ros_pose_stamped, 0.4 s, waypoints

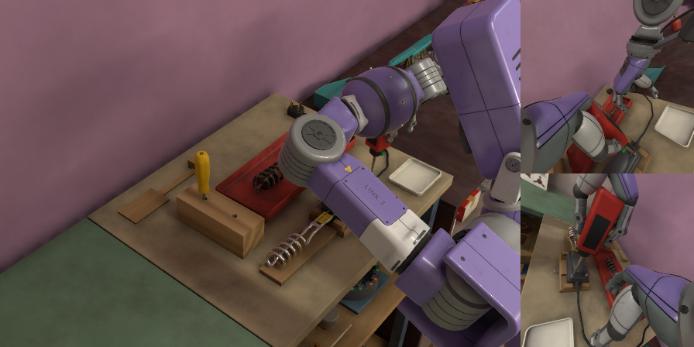R 485 -263 983, 0 1 -100, 60 80 1, 78, tips 15 0 124, 23 94 126, 6 94 125, -10 40 66. L 444 -147 1058, 3 0 -100, -93 37 -3, 34, tips 22 -24 124, 19 -74 125, 4 -71 124, -13 -58 119. Base. Camera -154 909 1926, 51 -57 -64, -74 -68 2
right_pose: {position: {x: 0.4855, y: -0.2625, z: 0.9835}, orientation: {x: -0.318, y: -0.948, z: -0.004, w: 0.000}}
right_gripper: {position: 0.0785}
right_thumb: {thumb_x: 0.0147, thumb_y: 0.0001, thumb_z: 0.1240}
right_index: {index_x: 0.0233, index_y: 0.0936, index_z: 0.1255}
right_middle: {middle_x: 0.0061, middle_y: 0.0935, middle_z: 0.1250}
right_ring: {ring_x: -0.0101, ring_y: 0.0403, ring_z: 0.0659}
left_pose: {position: {x: 0.4444, y: -0.1474, z: 1.0585}, orientation: {x: -0.561, y: 0.828, z: -0.010, w: 0.014}}
left_gripper: {position: 0.0338}
left_thumb: {thumb_x: 0.0218, thumb_y: -0.0235, thumb_z: 0.1239}
left_index: {index_x: 0.0189, index_y: -0.0737, index_z: 0.1252}
left_middle: {middle_x: 0.0037, middle_y: -0.0710, middle_z: 0.1243}
left_ring: {ring_x: -0.0132, ring_y: -0.0578, ring_z: 0.1190}
base: {forward: 0.0000, left: 0.0000, turn_left: 0.000}

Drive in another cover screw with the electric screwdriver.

right_pose: {position: {x: 0.4861, y: -0.2627, z: 0.9830}, orientation: {x: -0.318, y: -0.948, z: -0.004, w: 0.001}}
right_gripper: {position: 0.0781}
right_thumb: {thumb_x: 0.0148, thumb_y: 0.0004, thumb_z: 0.1241}
right_index: {index_x: 0.0233, index_y: 0.0940, index_z: 0.1247}
right_middle: {middle_x: 0.0062, middle_y: 0.0942, middle_z: 0.1251}
right_ring: {ring_x: -0.0101, ring_y: 0.0402, ring_z: 0.0660}
left_pose: {position: {x: 0.4464, y: -0.1477, z: 1.0567}, orientation: {x: -0.618, y: 0.786, z: -0.009, w: 0.021}}
left_gripper: {position: 0.0194}
left_thumb: {thumb_x: 0.0161, thumb_y: -0.0786, thumb_z: 0.0909}
left_index: {index_x: 0.0199, index_y: -0.0357, index_z: 0.1092}
left_middle: {middle_x: 0.0050, middle_y: -0.0545, middle_z: 0.1183}
left_ring: {ring_x: -0.0128, ring_y: -0.0693, ring_z: 0.1221}
